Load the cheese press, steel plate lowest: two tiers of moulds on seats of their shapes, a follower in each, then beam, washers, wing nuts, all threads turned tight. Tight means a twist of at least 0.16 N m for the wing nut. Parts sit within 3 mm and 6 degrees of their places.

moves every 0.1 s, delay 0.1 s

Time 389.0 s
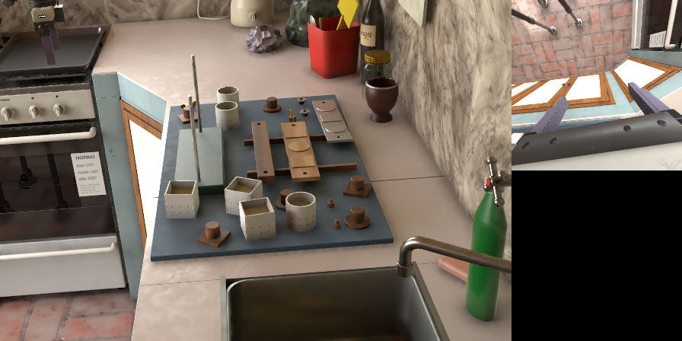C528 R362636674500600500484500599110e277612669

hold
R500497500
R500490500e500491500
R500482500e500482500
R500476500e500477500
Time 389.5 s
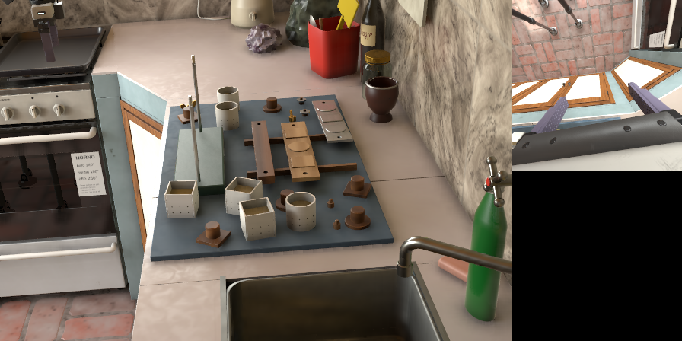C528 R362633674500600500484500599110e278610669

R500476500e501477500
R500479500e500479500
R500486500e499483500
hold
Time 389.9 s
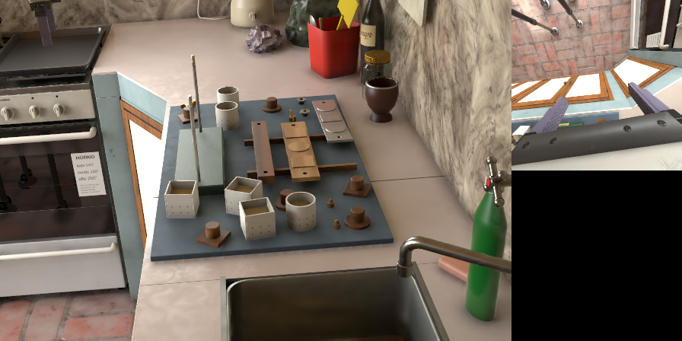C528 R362624674500600500484500599110e278600669

hold
hold
hold
hold
B501500500
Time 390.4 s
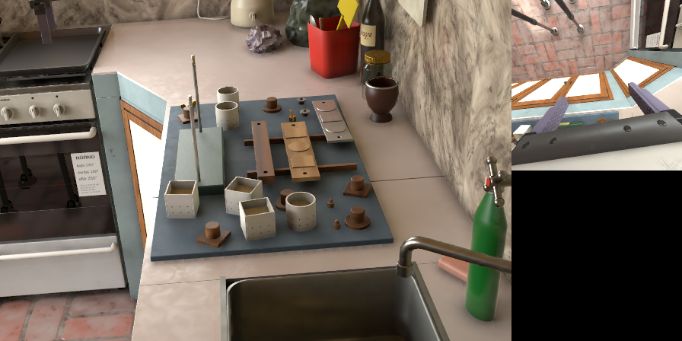C528 R362623674500600500484500599110e277599669

B508501498
B519503496
B531504494
B542505492
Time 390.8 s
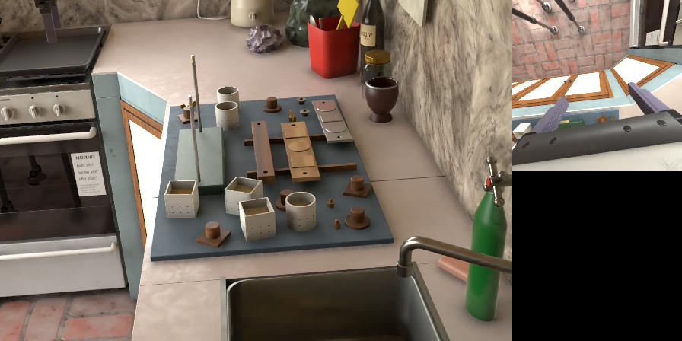C528 R368623675500600500485500599110e281598670

B552506490
B559508489
B563508488
B565508487
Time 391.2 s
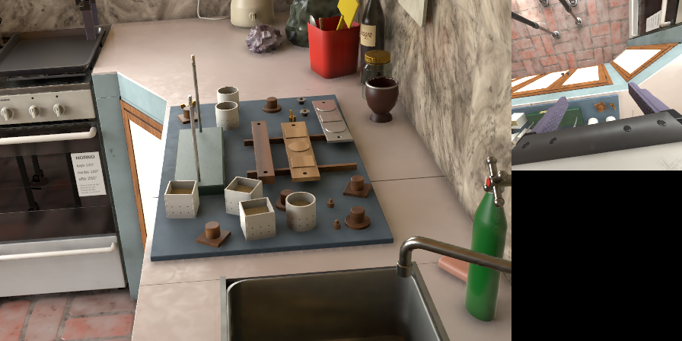C528 R393623677500600500488500599110e304598675

B565508487
B562508487
B558507488
B551506490
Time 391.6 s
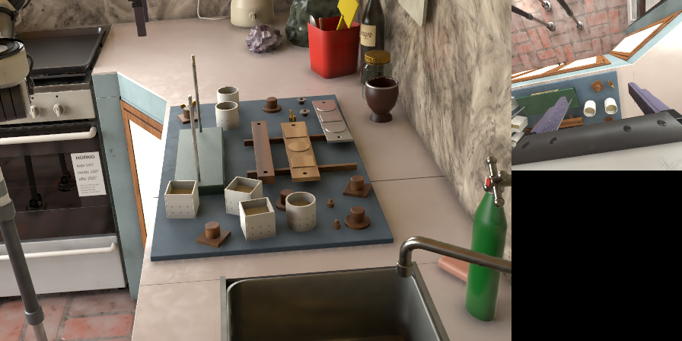C528 R424623679500600500492500600110e335598680

B542506492
B532505494
B521503496
B509501498
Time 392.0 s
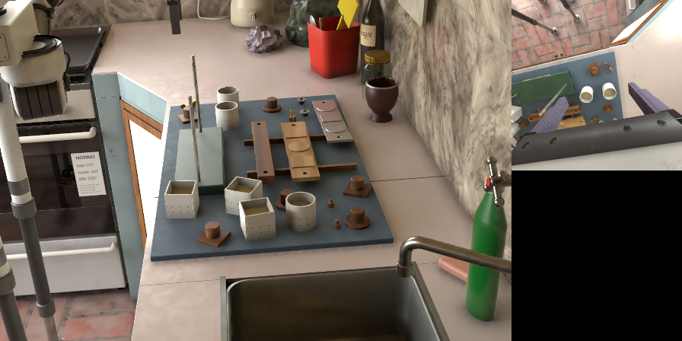C528 R443623680500600500494500600110e358598683

hold
hold
hold
hold
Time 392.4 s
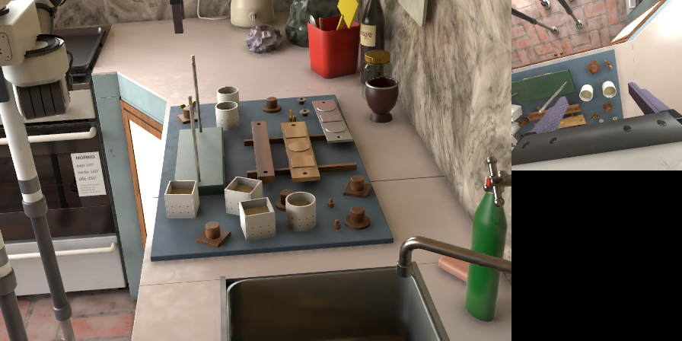C528 R443623680500600500494500600110e358598683

hold
hold
hold
R502501500500501500500
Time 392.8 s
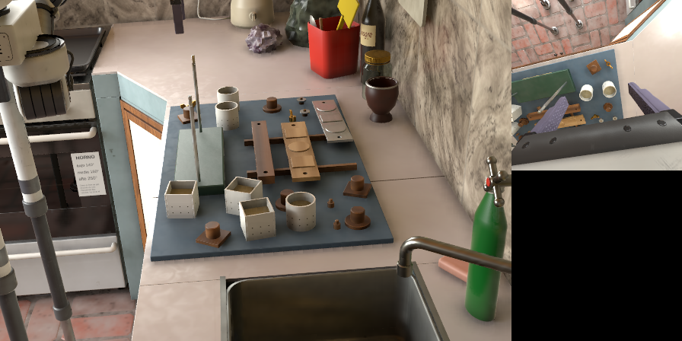C528 R443623680500600500494500600110e358598683

R507503500498503500500
R513506499496506500500e512501503
R521511499495509501500e518499503
R528514498494513501500e525500504
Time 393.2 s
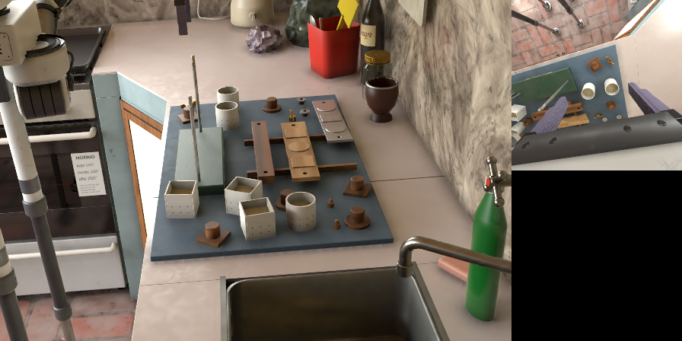C528 R449626679499600495503505600110e363599684

R535518497492516500500e532504505
R541522495492518499500e537504504
R546526494492520499500e543504502
R549529492491522499500e547503499
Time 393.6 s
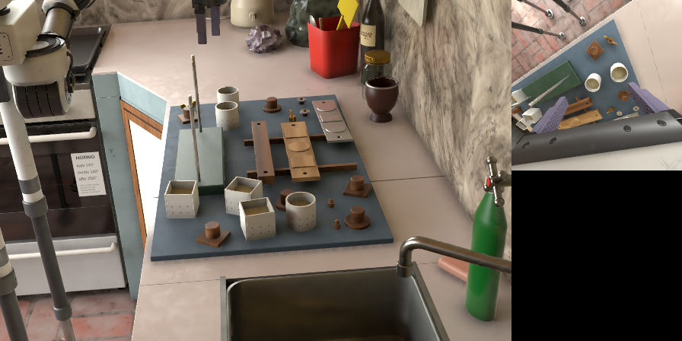C528 R463633677497599486525515596110e375600685

R552533490492522498500e550504496
R553535489493523497500e552504492
R554536488494524496500e554504488
R553537487496524495500e554504484
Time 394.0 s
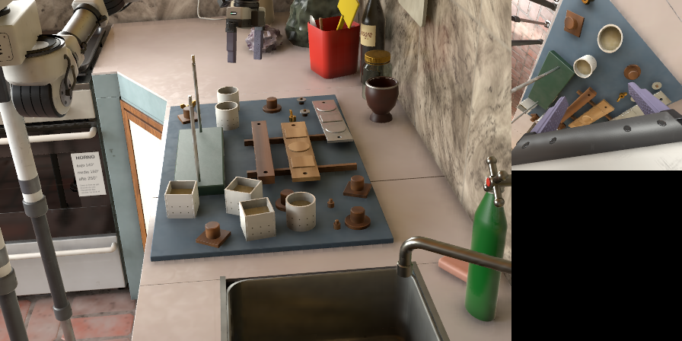C528 R488649672491596475559525576110e403602681

R552536487498523494500e552505481
R550533487500523494500e550505477
R547530488502523493500e548502474
R544526489503523493500e542503472
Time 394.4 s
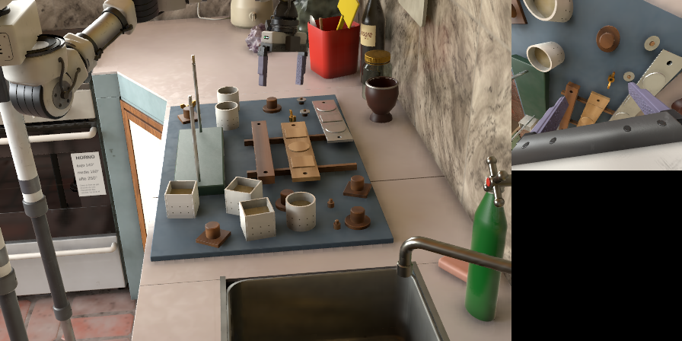C528 R509663666490597477584520551110e424605671

R541521490504521493500e538503472
R538516490505520493500e533503472
R535511491506518493500e528503474
R530508492506516494500e523502476
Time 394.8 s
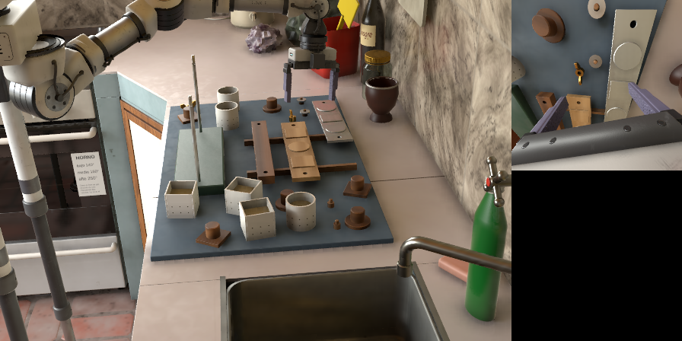C528 R524670661494599485596510527110e436606661

R525505494506514494500e518499480
R520502495505511495500e514499484
R514500496503508497500e510500488
R508500497502505498500
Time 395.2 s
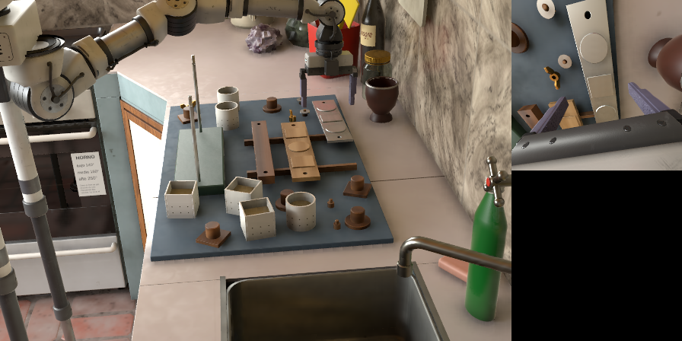C528 R534671658499600493600502507110e446607651

R504500499
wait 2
R500500500500500500460
R500500500500500500460
R500500500500500500460
hold
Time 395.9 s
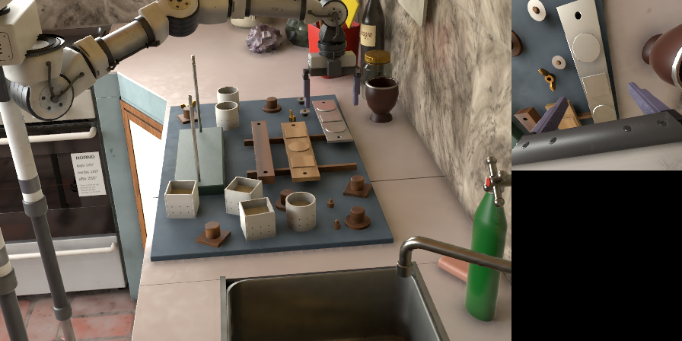C528 R535671658500600494600501506110e446607650

R500500500500500500463
hold
hold
hold
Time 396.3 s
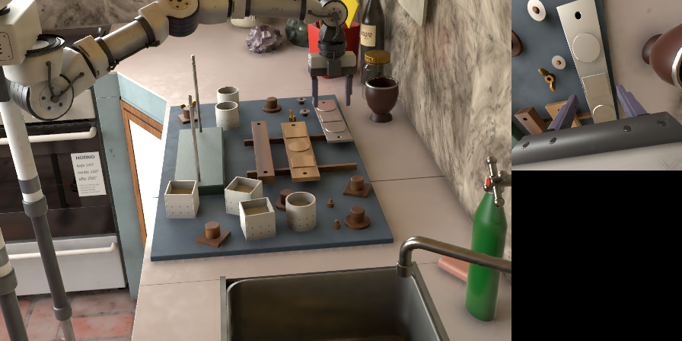C528 R535671658500600494600500506070e446607650

hold
hold
R500501500
R500506500500500499500
R500512500501500498500e495506509
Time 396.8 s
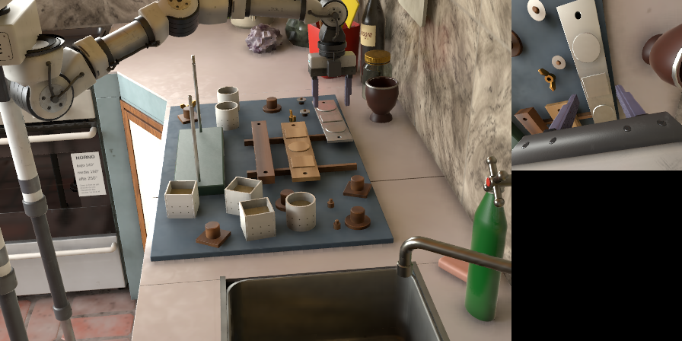C528 R535672658500600494600500506068e446607651

R500517500502500498500e493511512
R500520500501500498500e495512511
R500518499
R500512500
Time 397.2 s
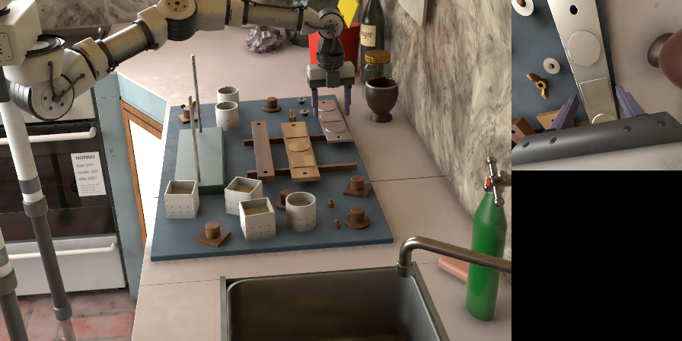C528 R535679658503600496600498506068e444611654

R500506499
hold
hold
R500500500500500500484
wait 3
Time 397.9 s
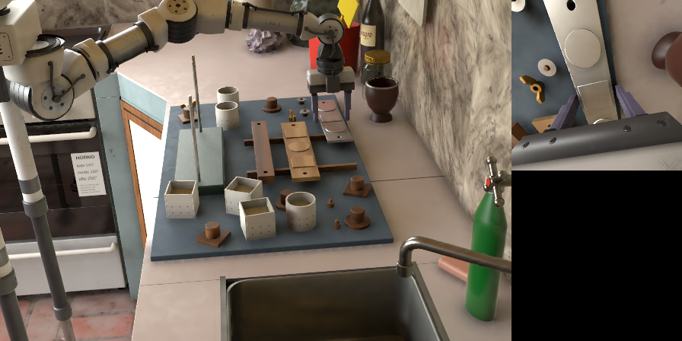C528 R535682658503600496600498506068e444612655

hold
hold
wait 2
R500491500
R498480498
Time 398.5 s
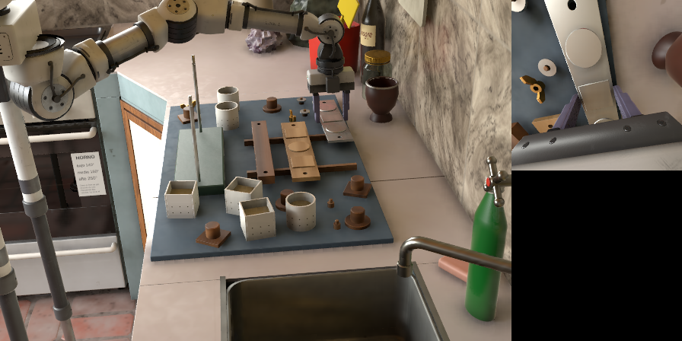C528 R535682658503600496600498506060e444612655

R489467494
R480460488
R472459484e471474518
R466463480500500501500e468483522
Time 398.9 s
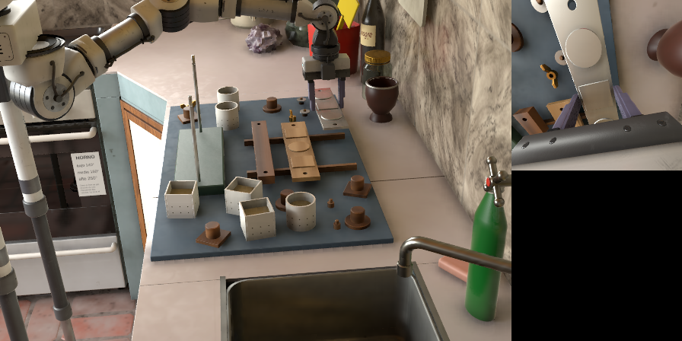C528 R531670655503600496600497506060e439604658

R463467478501500501500e467492524
R462469477e469498523
R460471476e472504522
R460471476500500501500e474505519
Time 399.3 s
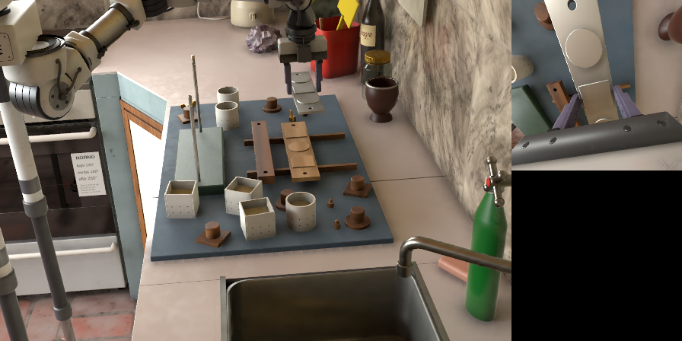C528 R515656646502600497600498506060e425599668

R460472476e477505516
R460472475500501501500e478498511
R459473475501501501500e477489506
R459473475e477483503
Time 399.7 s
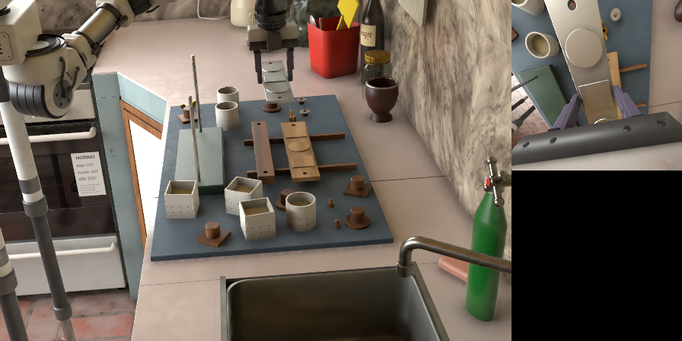C528 R498645636501600497600499505060e415600675

R460472475e478482501
R460472475500500501500e483491503
R460473475e488499504
R460473475500500501500e487495502
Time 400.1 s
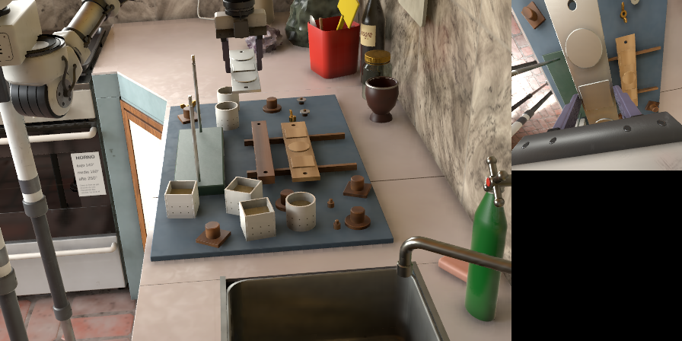C528 R480634626501600499600499505060e405594676

R459475475e484488499
R459480475501501501500e483486498
R464491478e486491499
R472503483e490498501
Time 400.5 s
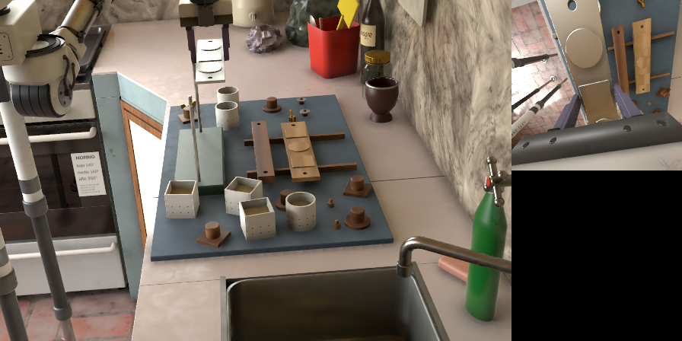C528 R463624616500600500600500505060e399590677

R484509490e494502503
R493510496499500501500e498504503
R498507499
hold
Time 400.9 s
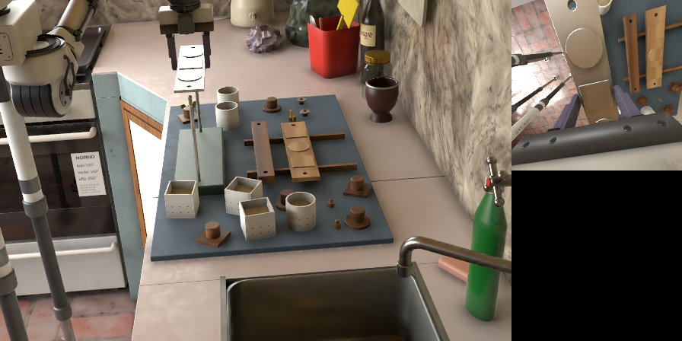C528 R455627611499600500600501504060e396590678

hold
hold
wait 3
R500502501501500500500
R499506501502500500500
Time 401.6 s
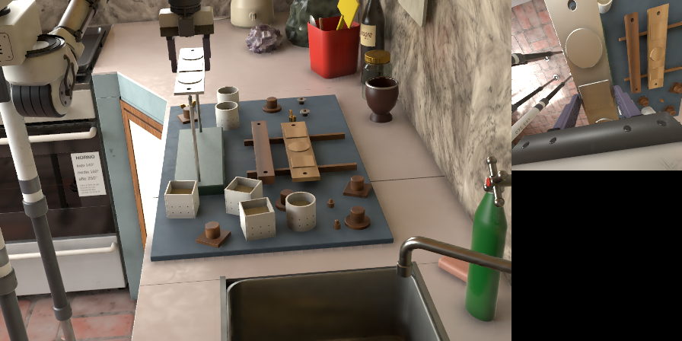C528 R455628611499600500600501504060e396590678

R499508501502500500500
R500507500
R501504500
R502501500
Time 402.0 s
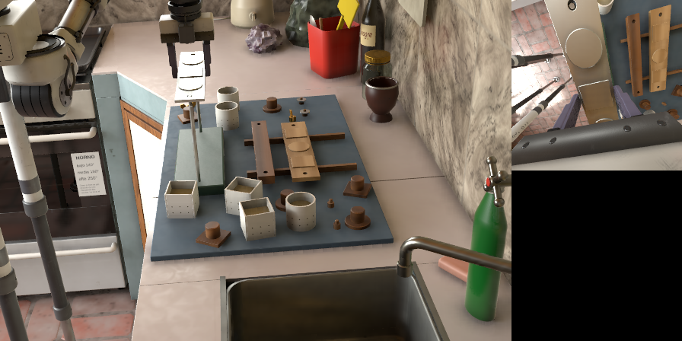C528 R454631611499600502600501504060e396591678

R501499499
R501499497
hold
hold
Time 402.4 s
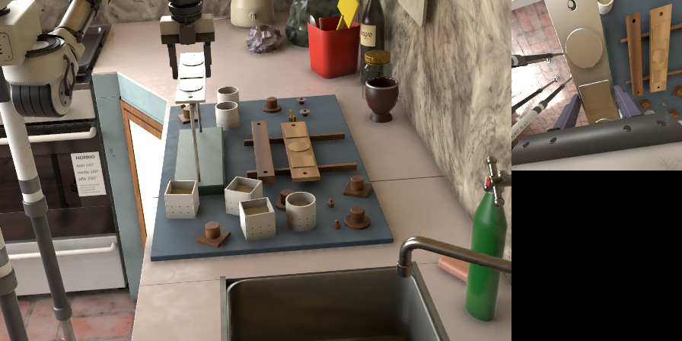C528 R455632611499600502600501505060e397591678

hold
R501500499500500498500
R500501500500500496500
R499502500500500494500e489501503
R499503501500500495500
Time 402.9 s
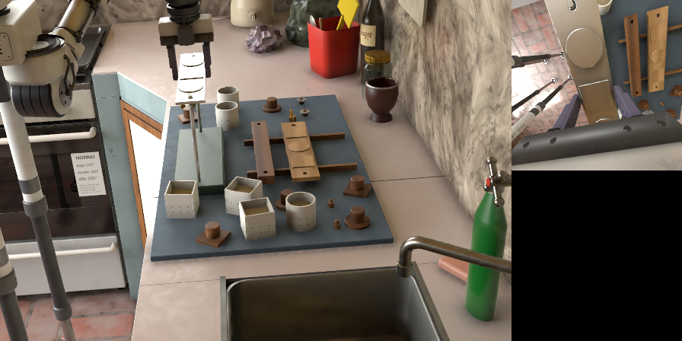C528 R455632611502600502600497505060e396591678

R499504501
R499505500
R500505500
R500505500
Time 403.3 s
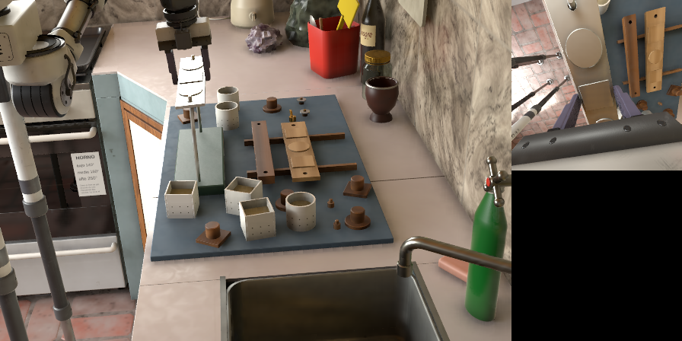C528 R454635611506600502600494505060e394592680

R499505500
hold
R500500500
hold
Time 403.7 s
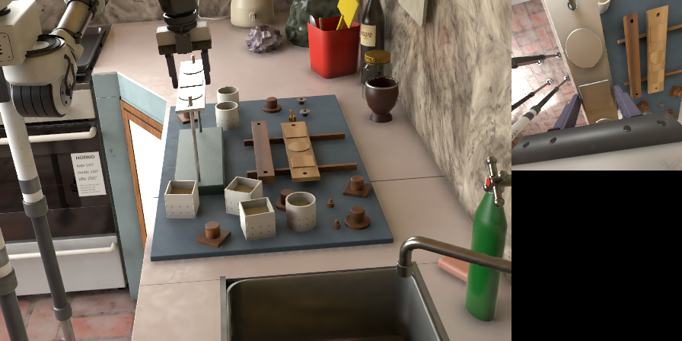C528 R454637611506600502600494505060e394593680

hold
R500504500500500503500
R500511500500500506500
R500521500500500505500e507505501
R500530500e503508503
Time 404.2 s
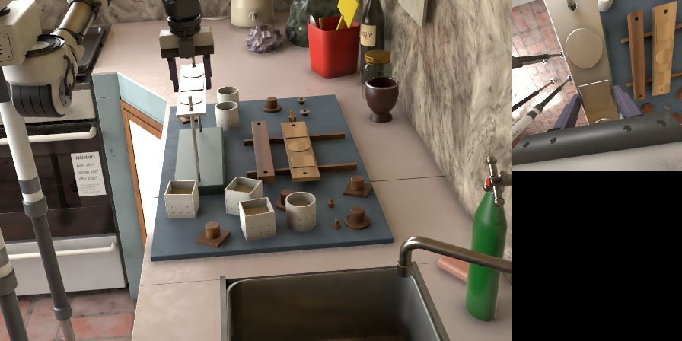C528 R454640611500600502600500505060e396594680

R499533500e502511505
R499534500e503513505
R500534500e504513504
R500534500e504513504
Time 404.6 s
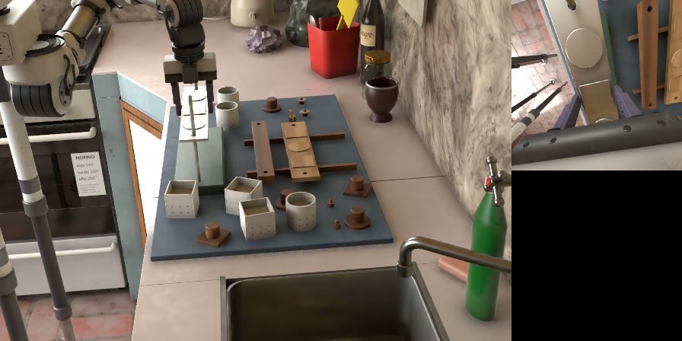C528 R454655612499600503600500505060e397598681

R499534500e504513504
R499533500e505513503
R500528499e506512502
R500523500e504509502
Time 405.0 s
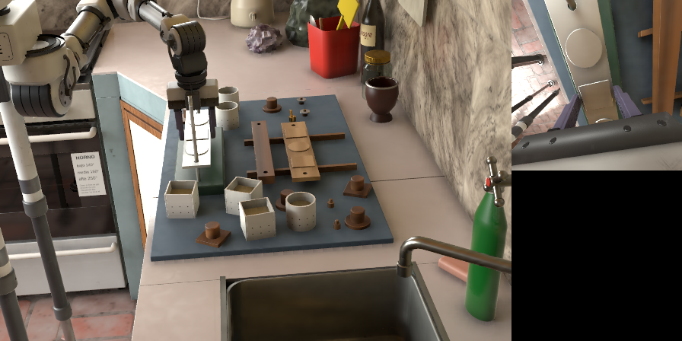C528 R454670612499600503600500505060e400604683

R499517500e502508502
R499513500e502506501
R500510500e503505500
R500508500500500501500e502503501
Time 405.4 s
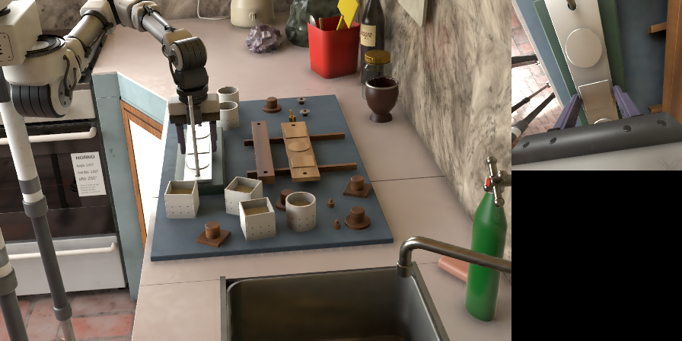C528 R454678612500600503600500505060e401608684

R500504500e502502500
R499501500
hold
hold
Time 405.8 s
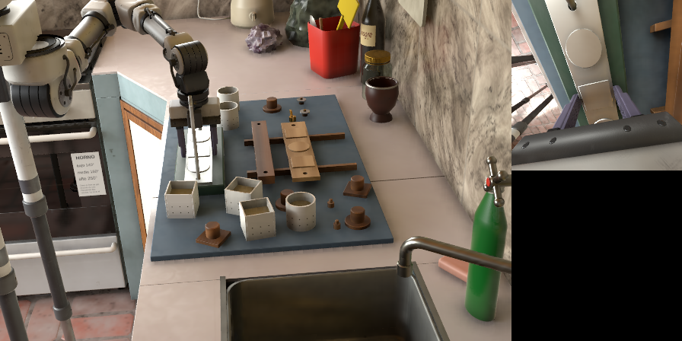C528 R454680612500600502600500505060e402609684

R500499500500500500500
hold
hold
hold
R500500500500500500510
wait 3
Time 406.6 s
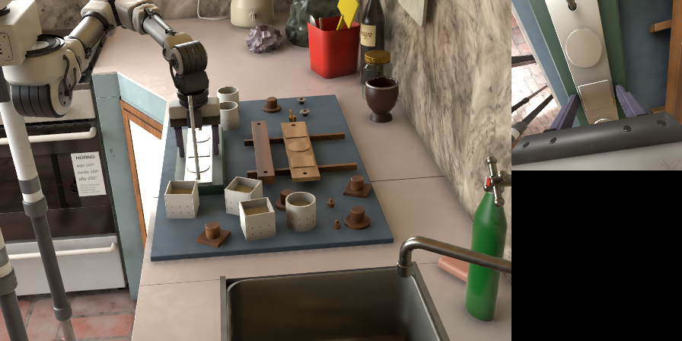C528 R454680612500600502600500505070e402609684

R500496500
R501487501
R506478507500501500506
R517472519500503500500
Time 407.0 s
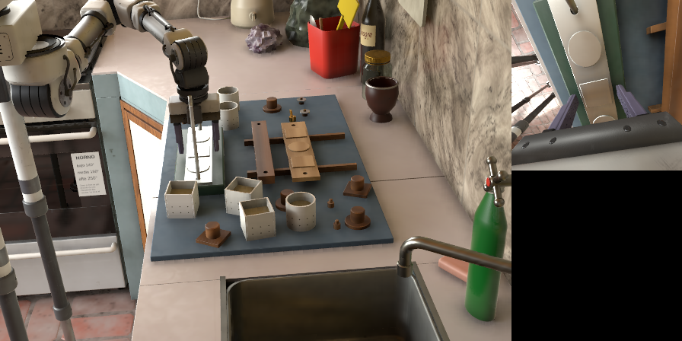C528 R455675613500600502600500504076e400608684

R525473529500504500500e492494500
R529479533500504500500e495498501
R528486530500504500500e499501501
R522492524500504500500e502502500
